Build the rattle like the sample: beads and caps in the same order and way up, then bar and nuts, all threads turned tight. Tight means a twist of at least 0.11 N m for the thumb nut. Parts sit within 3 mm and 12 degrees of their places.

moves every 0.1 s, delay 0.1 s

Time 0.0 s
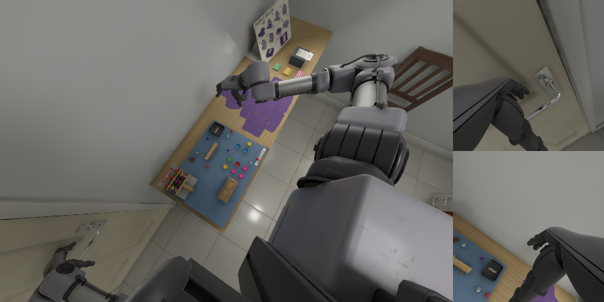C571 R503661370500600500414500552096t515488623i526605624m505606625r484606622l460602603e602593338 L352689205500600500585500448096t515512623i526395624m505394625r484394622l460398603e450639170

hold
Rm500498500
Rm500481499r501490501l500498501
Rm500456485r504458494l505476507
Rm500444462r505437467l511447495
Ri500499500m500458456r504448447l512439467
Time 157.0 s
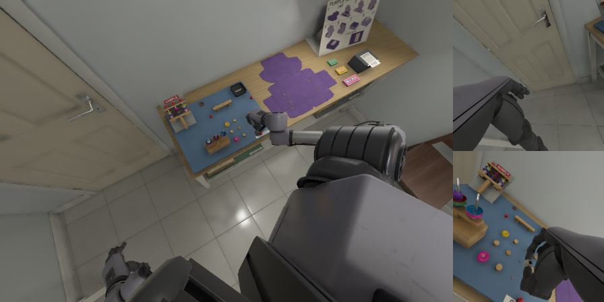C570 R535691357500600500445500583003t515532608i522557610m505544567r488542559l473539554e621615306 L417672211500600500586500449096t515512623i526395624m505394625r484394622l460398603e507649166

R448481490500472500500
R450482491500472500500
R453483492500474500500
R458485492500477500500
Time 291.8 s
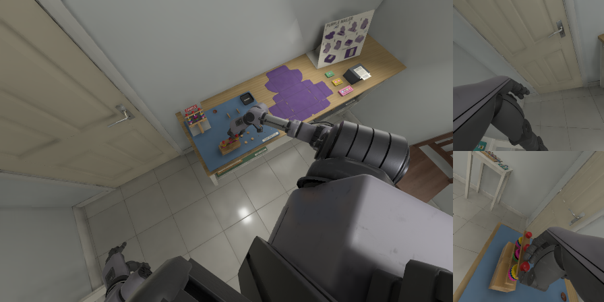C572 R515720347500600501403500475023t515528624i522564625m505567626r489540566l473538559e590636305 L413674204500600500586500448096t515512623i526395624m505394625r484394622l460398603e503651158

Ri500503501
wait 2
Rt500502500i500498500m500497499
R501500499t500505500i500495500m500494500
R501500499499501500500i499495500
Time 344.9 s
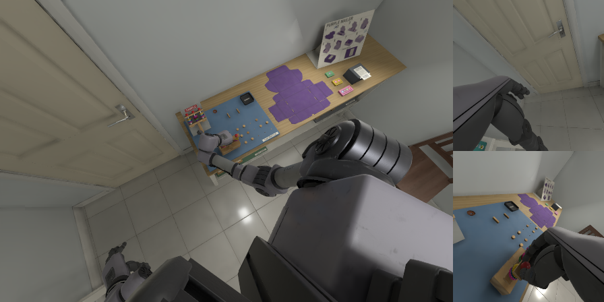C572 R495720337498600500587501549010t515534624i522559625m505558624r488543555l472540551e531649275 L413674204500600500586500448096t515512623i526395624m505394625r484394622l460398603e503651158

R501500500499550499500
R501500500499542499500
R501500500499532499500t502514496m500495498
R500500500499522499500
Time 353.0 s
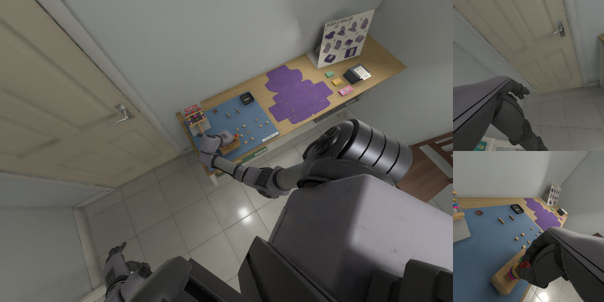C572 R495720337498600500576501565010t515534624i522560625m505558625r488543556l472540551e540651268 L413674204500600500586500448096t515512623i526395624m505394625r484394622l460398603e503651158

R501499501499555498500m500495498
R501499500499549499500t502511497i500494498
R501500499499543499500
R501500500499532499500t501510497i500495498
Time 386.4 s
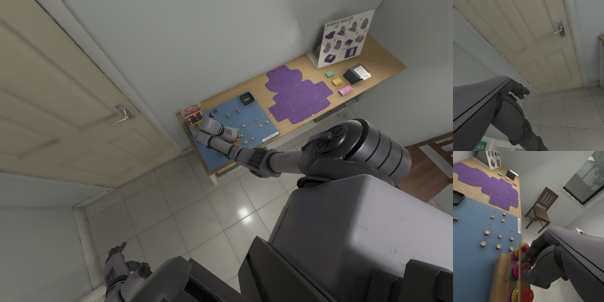C572 R505720343500600500600500498010t510534624i521557624m505560625r488541558l473538553e533648286 L413674204500600500586500448096t515512623i526395624m505394625r484394622l460398603e503651158

R502500500500526500500t509512497i500500499m500495498r500501499l500501499
R501500500499521500500t506511497i500501500r500501499l500501499
R500501499499515500500t500505498i500503501m500495498l500501499
Rl500501500
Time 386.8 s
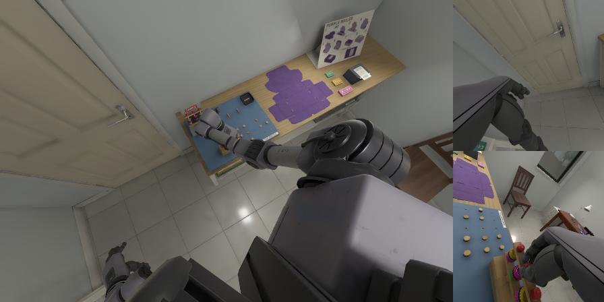C572 R505720343500600500593500464008t518536624i521557624m505561625r488543556l472539551e530645294 L413674204500600500586500448096t515512623i526395624m505394625r484394622l460398603e503651158

R500500499500502500500t498502500i500501501m500496499r500500501l500500501
Rt499503499r500499502
R500501500t499505499i500499500m500496498
R500501500m500495498l500500501
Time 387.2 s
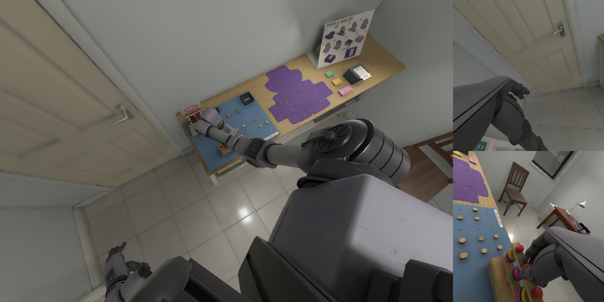C572 R506720343500600500592500461010t516534624i521558625m505561625r488542557l472540552e530645295 L413674204500600500586500448096t515512623i526395624m505394625r484394622l460398603e503651158

Rt500504499m500496499
Rt500501500m500499500
Rt500499500i500501500m500501500l500500499
Ri500502500
Rt500499500m500501500
Rt500498500i500502500m500501500
Rt500496500i500504500m500504500
Rt500493500i501507501m500508500r500499502l500499502
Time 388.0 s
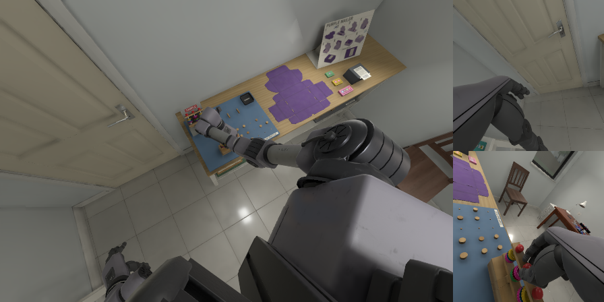C572 R506720343500600500592500461014t516532624i522560625m505562625r488542558l472540552e530645295 L413674204500600500586500448096t515512623i526395624m505394625r484394622l460398603e503651158

Rt499491500i501510501m500512500r500499505l500499504
Rt499492500i501510501m500508500r500499506l500499505
Ri501509500m500503500r500499505l500499505
Rr500499504l500499504
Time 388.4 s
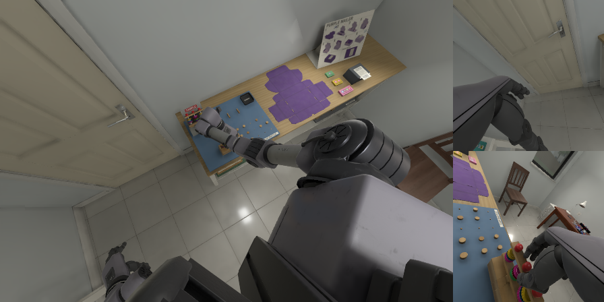C572 R506720343500600500592500461035t516522624i523572626m505573625r489540564l473538557e530645295 L413674204500600500586500448096t515512623i526395624m505394625r484394622l460398603e503651158

Ri500504500
Ri500502500
Ri500499500
hold
hold
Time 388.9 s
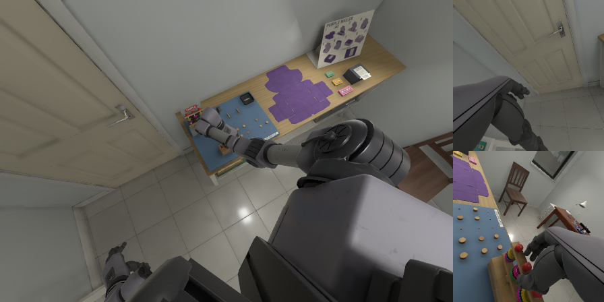C572 R506720343500600500592500461037t515521624i523574625m505573625r489540566l473538559e530645295 L413674204500600500586500448096t515512623i526395624m505394625r484394622l460398603e503651158

Ri500499500
R500499500i500499500
R500496500
R500493501i500499500
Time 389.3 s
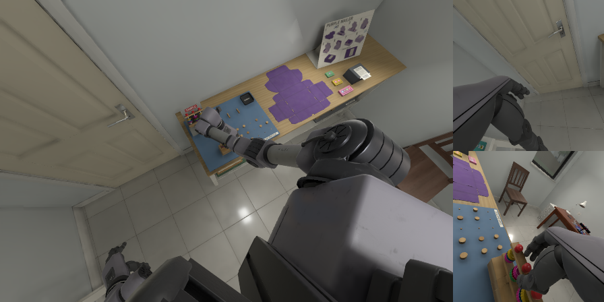C572 R505720343500600500592500461036t515521624i523573625m505573625r489540566l473538559e530645295 L413674204500600500586500448096t515512623i526395624m505394625r484394622l460398603e503651158

R501489507
R503485513500496500500
R506480520500479500500
R509477523500462500500
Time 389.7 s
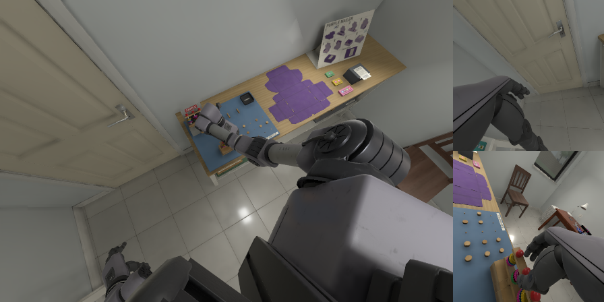C572 R506714347500600500594500466036t515521624i523572625m505573625r489540566l473538559e531645296 L413674204500600500586500448096t515512623i526395624m505394625r484394622l460398603e503651158

R514476523500453500500
R519477521500451500500
R525478517500450500500
R530480510501449500500
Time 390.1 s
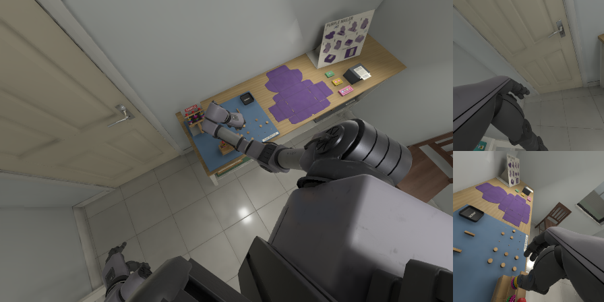C572 R513704357500600499594501534036t515521624i523572625m505573625r489540566l473538559e543649291 L413674204500600500586500448096t515512623i526395624m505394625r484394622l460398603e503651158

R532485498501449500500
R530490487501451500500
R523493480500456500500
R515497478500465500500
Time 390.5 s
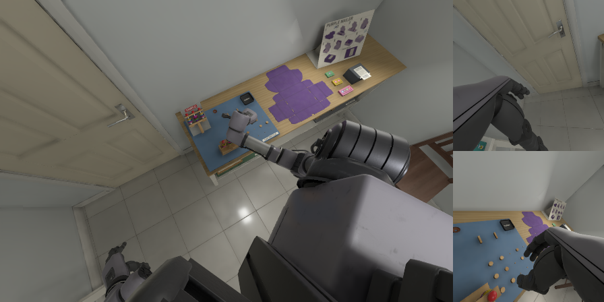C572 R526698355501600500547500588036t515521624i523572625m505573625r489540566l473538559e574649282 L413674204500600500586500448096t515512623i526395624m505394625r484394622l460398603e502651158

R508499481500480501500
R505500486500492501500
hold
hold
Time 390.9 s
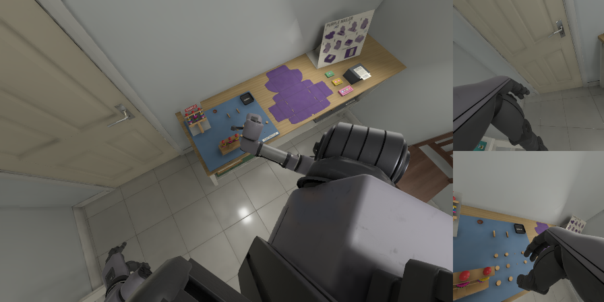C572 R529697348500600500522500597036t515521624i523572625m505573625r489540566l473538559e590644275 L413674204500600500586500448096t515512623i526395624m505394625r484394622l460398603e503651158

hold
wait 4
R500500499
hold
hold
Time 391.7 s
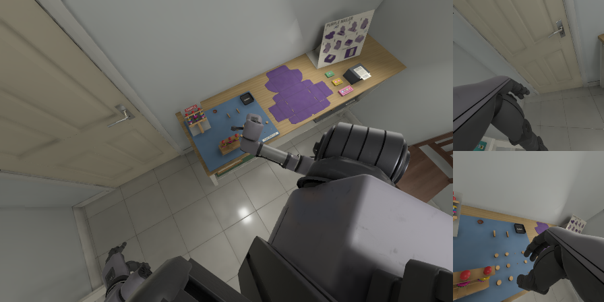C572 R529697347500600500523500597036t515521624i523572625m505573625r489540566l473538559e590644275 L413674204500600500586500448096t515512623i526395624m505394625r484394622l460398603e503651158

hold
hold
hold
hold
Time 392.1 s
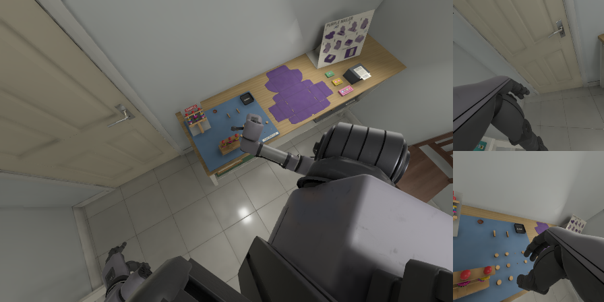C572 R529697347500600500523500597036t515521624i523572625m505573625r489540566l473538559e590644275 L413674204500600500586500448096t515512623i526395624m505394625r484394622l460398603e503651158

hold
hold
hold
hold
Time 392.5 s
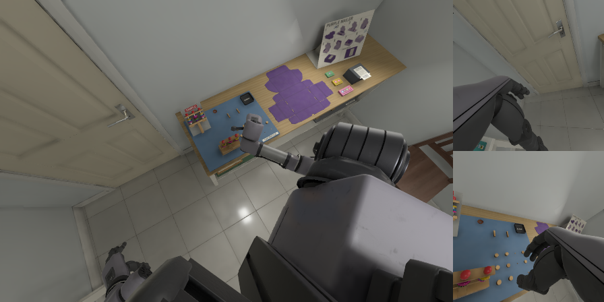C572 R529697347500600500523500597036t515521624i523572625m505573625r489540566l473538559e590644275 L413674204500600500586500448096t515512623i526395624m505394625r484394622l460398603e503651158

done
